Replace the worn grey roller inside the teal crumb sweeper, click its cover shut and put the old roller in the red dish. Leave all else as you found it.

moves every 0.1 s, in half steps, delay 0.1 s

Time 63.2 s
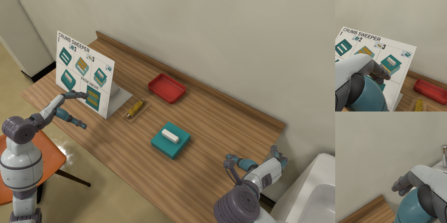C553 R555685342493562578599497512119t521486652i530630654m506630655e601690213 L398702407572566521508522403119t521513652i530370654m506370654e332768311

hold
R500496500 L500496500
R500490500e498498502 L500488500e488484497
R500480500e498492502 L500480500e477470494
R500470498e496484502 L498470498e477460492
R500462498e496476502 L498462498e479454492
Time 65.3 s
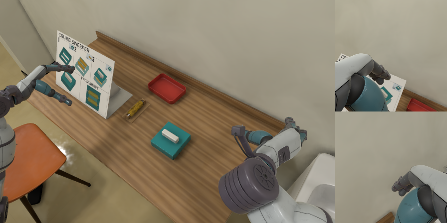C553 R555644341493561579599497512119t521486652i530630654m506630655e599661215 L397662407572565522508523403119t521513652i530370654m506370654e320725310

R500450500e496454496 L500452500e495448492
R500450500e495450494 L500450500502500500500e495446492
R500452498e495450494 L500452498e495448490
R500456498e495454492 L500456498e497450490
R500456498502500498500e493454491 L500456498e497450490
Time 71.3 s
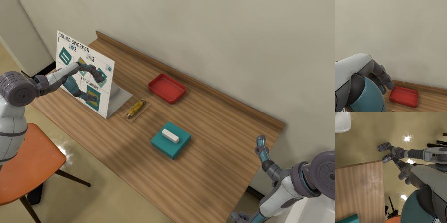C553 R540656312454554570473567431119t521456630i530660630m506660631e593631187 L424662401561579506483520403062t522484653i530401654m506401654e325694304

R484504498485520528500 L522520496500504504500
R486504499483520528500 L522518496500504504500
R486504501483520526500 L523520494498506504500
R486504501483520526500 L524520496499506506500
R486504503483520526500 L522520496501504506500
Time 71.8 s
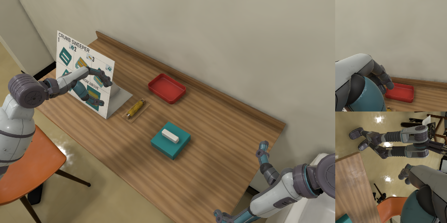C553 R535657311454554571443544430119t521456630i530660630m506660631e593632186 L431668399557582502477519404062t522484653i530401654m506401654e327695305

R488504503481520528500 L522520496500504504500
R488502503481520526500 L522518496500504504500
R490502505481520526500 L522518496500506504500
R491504507481520526500 L522518496498506504500
R493504509481520526500 L522520496498504504500
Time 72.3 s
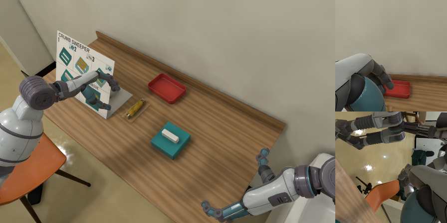C553 R532658312455556569423515438119t521456630i530660630m506660631e592634185 L436674398554584500472518406062t522484653i530401654m506401654e330695306

R493502511481520526500 L522520496500504504500
R495504509484516520500 L518518496500504504500
R496502504493508511500 L510508497
hold
hold
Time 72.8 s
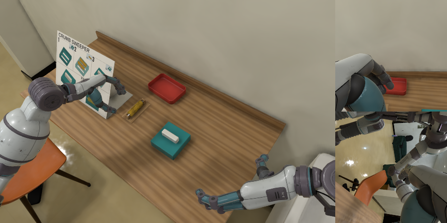C553 R531659314454558568415494448119t521456630i530660630m506660631e592636185 L440677397551586498469516406062t522484653i530401654m506401654e332696307

hold
R498502504491508509500 L508508499500502502500
R497506510482516520500 L518516498500504504500
R497508512478520524500 L524522496498506504500
R497506514479520526500 L524520496498506504500
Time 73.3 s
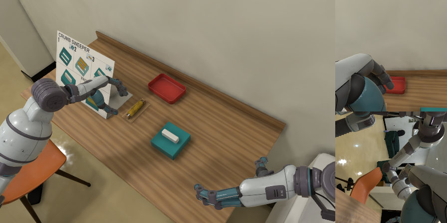C553 R530659315454559566413482455119t521456630i530660630m506660631e592636185 L442680397550587497467516407062t522484653i530401654m506401654e333696307

R497506514478518524500 L522518496501504506500
R497508514478518524500 L522520496501504506500
R500508516478520524500 L522520496500504504500
R500510516478520524500 L524520496498506504500
R500512518478518524500 L522518496498506504500
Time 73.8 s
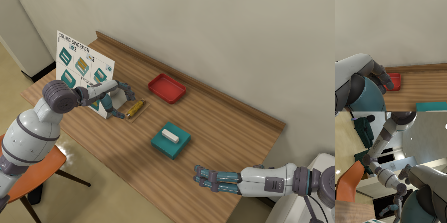C553 R530661319452562562413455477119t521456630i530660630m506660631e591639185 L448685396546589495462514408062t522484653i530401654m506401654e336696309

R502514518478518524500 L522520496500504504500
R502516520476520525500 L522522496500504504500
R502514520476520525500 L522518496500504504500
R502516520478518524500 L522518496500506504500
R504518520478518524500 L524520496501506506500
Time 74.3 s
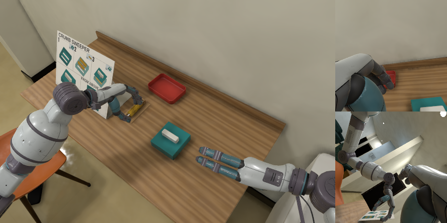C553 R530665324447564556424435503119t521456630i530660630m506660631e590642185 L454690394542591493458512410062t522484653i530401654m506401654e340697310

R504520522476518525500 L524520496499504506500
R504522522476518523500 L523520494498504504500
R504524522478518522500 L522520496500504504500
R506524521478518522500 L522518496500506504500
R506528521476520525500 L522518496500506504500
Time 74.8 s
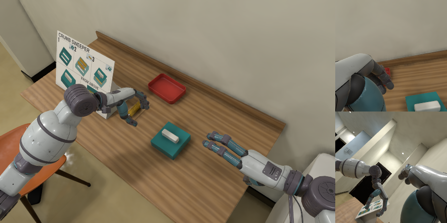C553 R530670330442564551442424530119t521456630i530660630m506660631e589646186 L460696393537592490453510412062t522484653i530401654m506401654e344697312

R504530524476520525500 L522520496500504504500
R504530524476518523500 L522520496500504504500
R504532524476518523500 L522522496498504504500
R504534524476518523500 L522522496498504504500
R502540524476518523500 L523520494500506504500
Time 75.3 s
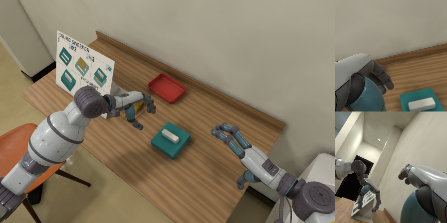C553 R531677335437562546463423553119t521456630i530660630m506660631e588650188 L465700392533594489449508414062t522484653i530401654m506401654e348698313

R502540524476520523500 L523518494501506506500
R502542522476520523500 L522518496501504506500
R500544522476520523500 L522518496500504504500
R500546522476520523500 L522520496500506504500
R498548524476520523500 L520520496498504504500
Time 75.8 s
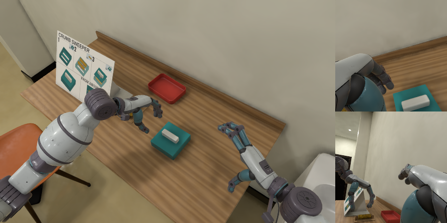C553 R532688341431558543490433574119t521456630i530660630m506660631e587654190 L470706391529595487445505417062t522484653i530401654m506401654e353698314

R496550524476520521500 L520518496498504504500
R492554523476520521500 L520516496500504504500
R488552523476520521500 L518514498500504504500
R482554524476520521500 L514514497
R477552528476520521500 L514512497500504502500
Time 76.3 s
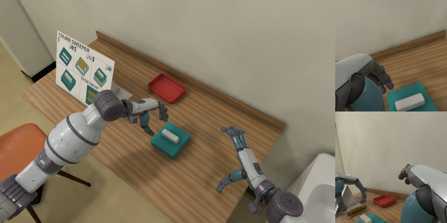C553 R529703348427553543518455587119t521456630i530660630m506660631e585658194 L476711390524596485441502419062t522484653i530401654m506401654e357698316

R473552533476522521500 L512512497
R469548535478522520500 L512508499500502502500
R464548540478524518500 L510510497500502502500
R460546546478526516500 L510508497500502502500
R455542549481526512500 L506506499
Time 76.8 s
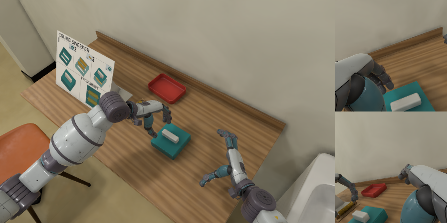C553 R521716358426549546542480588119t521456630i530660630m506660631e583663203 L479713389522596485439501420062t522484653i530401654m506401654e360698316

R453540547485524508500 L506506499
R457530536488518503500 L504504500500502500500
R470520523494512501500e483522528 L504504498
R485508512e491510515
Re496504504
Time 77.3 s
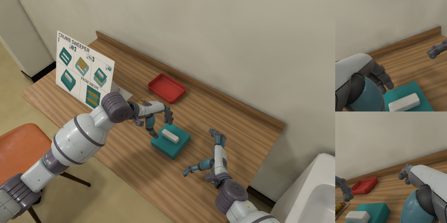C553 R511724367431550553557492582119t521456630i530660630m506660631e577672214 L480715389521596485439501421062t522484653i530401654m506401654e361698316

hold
hold
R493508507t500502501i500498502m500499502 L508506497500500502500t500497500i500502500m500502500
R484516516t500506504i500495505m500495505 L518512494t500493500i500505500m500505500
R471526527t500508508i500491508m500492508 L529520491t500494500
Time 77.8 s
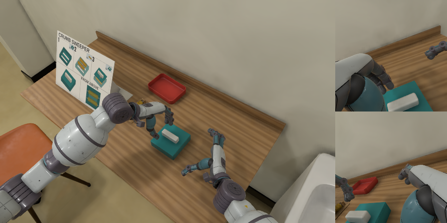C553 R510725368431550553557492582119t521457631i530659631m506660632e576673215 L481715388521597485438501421060t522482653i530402654m506402654e362698316

R465532532500498500500t501511510i500490510m500489510 L535524488t500495500i500505500m500505500
R461534534t501511510i500489510m500489510 L539528484498502500500t500496500i500505500m500505500
R463532534t500511507i500489509m500489509 L537530484i500505500m500505500
R465528530i500488508m500489508 L529532489t500496500i500505500m500505500
R468526523t500504502i500488507m500488507 L517532492t500496500i500505500m500505500
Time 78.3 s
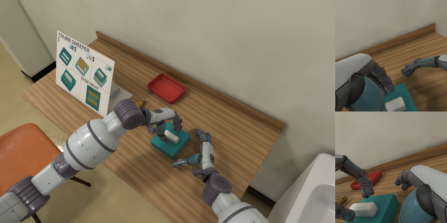C553 R501733377430550552556492583119t521472644i530644645m506644646e569682223 L490722385520597483438500422045t522475653i530410654m506410654e368700315

R474518519t500502502i500488507m500488507 L508526497t500496500i500505500m500505500
R481514514t500502502i500489506m500488505 L502522498t499496500i500505500m500505500
R491508509t500504502i500494502m500489502 L500512500t499496500i500505500m500505500
Rt500507504i500499500m500489501 L500506500500500502500t500496500i500505500m500505500
Rt500509505m500495500 Lt500495500i500505500m500505500
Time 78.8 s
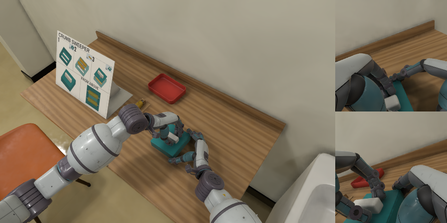C553 R497736381431550553557491582119t521478647i531633652m506626654e563687227 L492727384520597484438500422032t521469653i530418655m506417654e370702313

R492508497498498500500t500507503i499498500m500499500 Lt500495500i500505500
Rt500514503i499486505m500495501 Lt500495500i500505500m500504500
Rt500529504i498475506m500488500 Lt500499500i500505500m500504500
Rt500540504i498467506m500482500 Lt500501500i500501500m500504500
Ri498468506m500480500 Lm500504501
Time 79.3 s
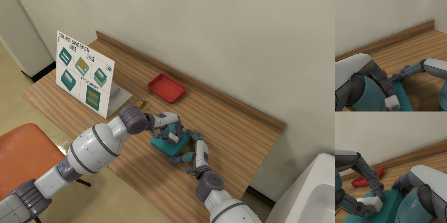C553 R497736380431550552556491582119t522485651i531631653m506627654e563687227 L492727384520597485438500422023t521465654i530423655m506421654e370701313

Rt499536503i499493502 Lm500504501
Ri503510495 Lm500505501
Ri504508496 Lm500506500
R497506506t499532503i506508496m500475501 Lt501491498i500506498m500503498
Rt498528502i505511494m500471501 Lt502476493i500516495m500508496
Ri501514492 Lt504463486i500525490m500513493
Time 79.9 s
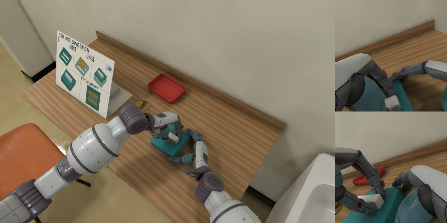C553 R496736379430550551555491583119t523491652i535640649m506632653e564686227 L492727384520597485438500422022t521465653i530423655m506423656e370701313

Ri499514491 Lt504462484i499527489m500515493
Ri498514490
Lm501515494
hold
Lt506464485
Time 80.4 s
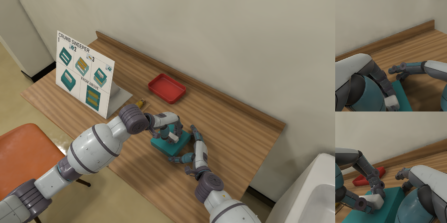C553 R496736379431550552555491583119t523490652i536659637m506632653e563687227 L492727384520597484438500422018t520461652i528424654m505423654e370702313

hold
hold
L500500502
R500506502 L500496502
R500508500 L500490502
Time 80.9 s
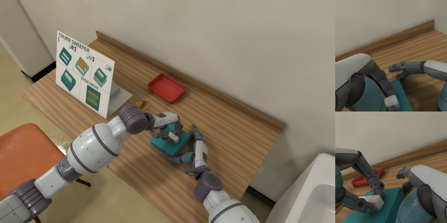C553 R496736380431550553556491582119t523488651i536662634m506629653e563687227 L492727384520597484438500422018t521461652i528424654m506423655e370701313

L498484502
R498508498 L498478504
R500508498 L496474504
L494482505t504469488i502523491m501511495
L493482507t503472490i502521492m501510496
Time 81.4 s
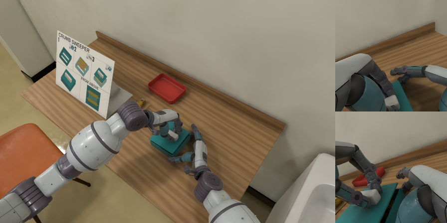C553 R496736380431550552556490582119t523489651i536662634m506630653e563687227 L492723385520597484438500422017t521462653i527424654m506424654e371700315

L493478509t503468488i501524491m500511495
L491478507t503465485i499526489m500513494
L493480507t504463485i499527489m500514494
L493482507
L496490504i497526489
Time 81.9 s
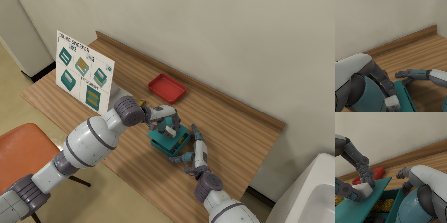C553 R496736380431550552556490582119t523489651i536662634m506630653e563687227 L489718386520597484438499422018t521462653i532425655m506423655e369699316

Lt504462484i495524489
hold
hold
L500500502
hold
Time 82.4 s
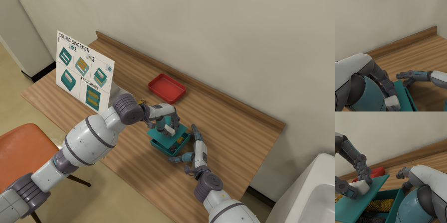C553 R496736380431550552556490582119t523489651i536662634m506630653e563687227 L489716387519597484438499422018t521462653i531425654m505423655e369698317

hold
L500502502
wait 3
R500504500t499514503m500486502 L488502499t505468488i498522491m501512495
R500500500500500500500t501500500m500499500 L472504499t505473491i498518493m501510496
Rt500499500m500501500 L449506497t504476492i498516494m501509496
R500500500i500501498m500501499 L433506495500500498500t503478493i498515495m500508497
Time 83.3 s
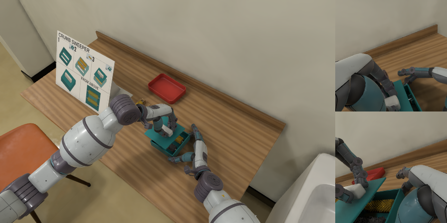C553 R496736380431550553556490582119t524488650i536662634m506631653e563687227 L485717387519597484438499422018t521463653i531425654m506423655e367698316

R500498500t498500500i500502498 L423506492t503480494i499514495
R500498498t502499500m500501499 L417510490t503481494i499513495m500507497
R506490495t502495497i500504496m500505496 L417510490t503482495
R511480491t505483491i497498499m500514490 L415510491t502483495i500513496m501506498
R520468484t496480489i495497499m500519486 L417508490i500512496
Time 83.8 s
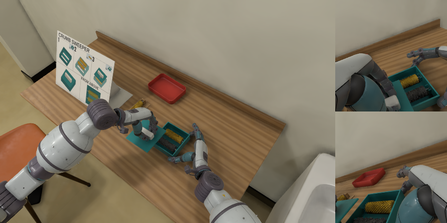C553 R496734380431550552556490582119t525484649i536665631m506635650e563687227 L464719384520597484438500422019t522463653i529424654m505424654e349700310

R526458479t493480487i495498498m500519486e539458484 L415510491m501505498
R528452477t496485488i497499498m500514489 L417510490
R526452479t501490491i498499499m500509492 L417510490
R520466484t502494495 L421510492
R515476490 L431508493
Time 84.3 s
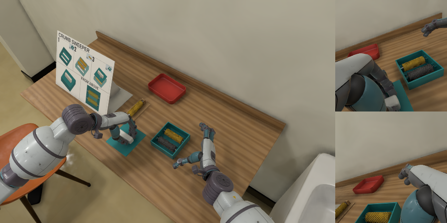C553 R503723375431550553556490582119t521457632i530661630m506659632e572677223 L442721382520597484438500422019t522463653i530424655m506423655e329697303

R506490495i500499501 L447506495t502484496
R502498498 L466506497500500500500
Rt500500499 L482504498
hold
L500500500
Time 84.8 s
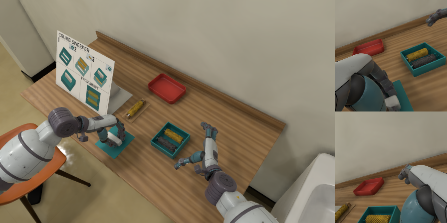C553 R504721374431550552556491583119t522455630i530660631m506660631e574674221 L432723381521597484438501422019t522463653i530425654m506424655e319695297

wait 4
L500500498
hold
hold
Lt501483495
hold
Rt500500501i499499501m500499501 Lm500504498
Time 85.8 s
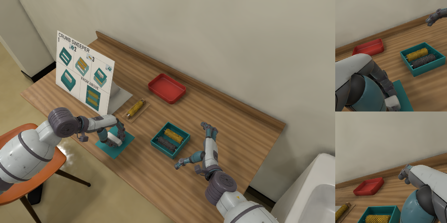C553 R504721374431550552556491583119t521456630i530660631m506660631e574674221 L432723380521597484438500422019t522463653i530425654m506424655e319695297

Rt500506506i497492508m499482507
Rt501514514i494487514m500431504
Rt500524518i493478518m501406481
Rt499524515i495477514m503420458
Rt501517509i497481509
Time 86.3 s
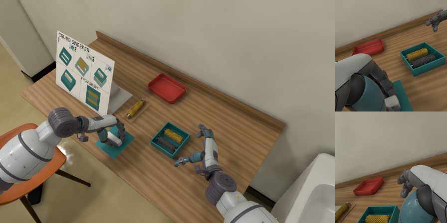C553 R504721374431550552556491583119t522469643i524649644m506596636e574674221 L432723380520597484438500422019t521463653i530424654m506423655e319695297

Rt501509504m501488479
Rt501503502m500497492
Rm500498495
Rt499501500
hold
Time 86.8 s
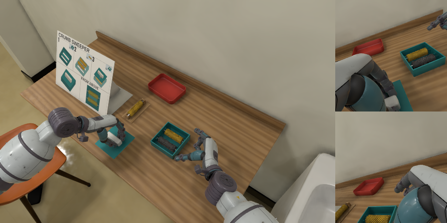C553 R504721374431550552556491583087t522486652i521630653m508555595e574674221 L432723380521597484438500422019t521463653i530424654m506423655e319695297

hold
R498498502496500496500t500505501i500491502
R494496503491500491500t500508502i500488502
R490490505486502485500t500511501i500486501
R486492505480502480500t500511501i500488501
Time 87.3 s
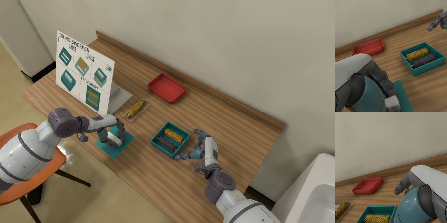C553 R504721374432552551556491583081t521488652i521625654m508555593e576671224 L432723380520597484438500422019t521463653i530424654m506423655e319695297

R483490508475502476500t500509500i500489500e523428566
R481490508473502475500i500489500
R481490508471502473500t500502498i500489500
R481490508471500473500t500504499i500490500
R481488508471500471500t500508500i500490500
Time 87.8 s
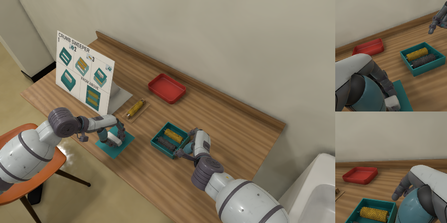C553 R501720375445573541556496583057t521503654i521605655m508555593e579657239 L432723380520597484438500422019t521463653i530424654m506423655e319695298

R479490508471502471500t500510500i501489500e482456580
R479490510471502473500t500511500i501489500e476458583
R479490512471502473500t500512500i501489500e470462583
R479494510471502473500t500511500i500495500
R477490512471502473500t500511500i500496500
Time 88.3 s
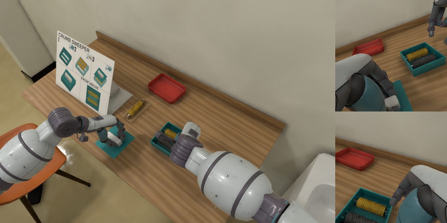C553 R496718376469593519558503582034t521516653i522588655m508554593e575646259 L432723380520597484438500422019t521463653i530424654m506423655e319695297

R471494515471502471500t500510500
R464500522473502473500t500506500i500499500
R451516533478502478500t500502499i501494499m500500499e427492590
R444528542484500485500t499500500i500499500m501500500e424502580
R452526537493500493500t500503500m500500501e441510556
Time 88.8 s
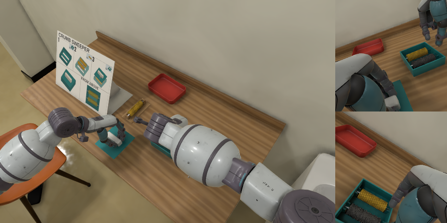C553 R489719380492600496560508579020t522529653i523583655m508554593e560642280 L432723380520597484438500422019t521463653i530424654m506423655e319695297

R468518525m500500501e463510532
R487510511i500498500m499500500
R494500503t500508498i501492498m500500497
Rt500502500i500501500m500500499
hold
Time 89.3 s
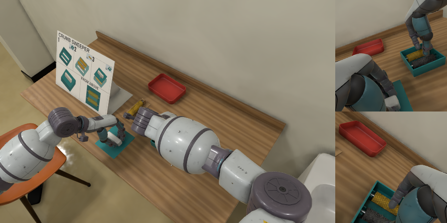C553 R482723385495600493561509579015t522532653i523580654m508554593e551643289 L432722381520597484438500422019t521463653i530424654m506423655e319695298

R500502502m500500502
R502514500m500500501
R504528498
R506538497
R504538500
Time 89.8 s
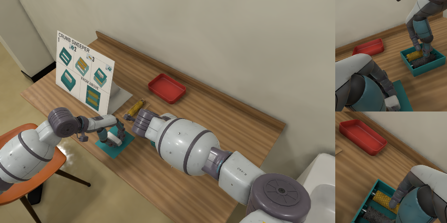C553 R482726385495600493560509579015t521533653i523583655m509554593e551645288 L432723380521597484438500422019t521463653i530424654m506423655e318695297

R502536500
R500530500
R500524500e496508500 Lt503483495m500504499
R500524498e496506500
R500516500
